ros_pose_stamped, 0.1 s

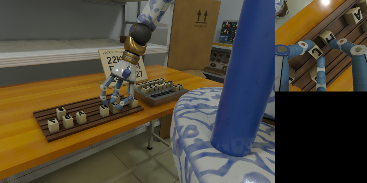R 298 357 49, -23 34 -91, 47 86 20, 38, tips 0 -27 146, 24 14 146, -23 13 147. Base. Camera -266 293 315, 93 -3 -37, -2 -100 5
pose: {position: {x: 0.2978, y: 0.3569, z: 0.0489}, orientation: {x: -0.225, y: -0.952, z: -0.142, w: 0.153}}
gripper: {position: 0.0382}
thumb: {thumb_x: 0.0000, thumb_y: -0.0273, thumb_z: 0.1463}
index: {index_x: 0.0237, index_y: 0.0138, index_z: 0.1464}
middle: {middle_x: -0.0230, middle_y: 0.0134, middle_z: 0.1466}
base: {forward: 0.0000, left: 0.0000, turn_left: 0.000}

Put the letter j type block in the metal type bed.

pose: {position: {x: 0.2975, y: 0.3575, z: 0.0469}, orientation: {x: -0.225, y: -0.952, z: -0.142, w: 0.152}}
gripper: {position: 0.0306}
thumb: {thumb_x: 0.0000, thumb_y: -0.0234, thumb_z: 0.1462}
index: {index_x: 0.0197, index_y: 0.0118, index_z: 0.1464}
middle: {middle_x: -0.0190, middle_y: 0.0104, middle_z: 0.1466}
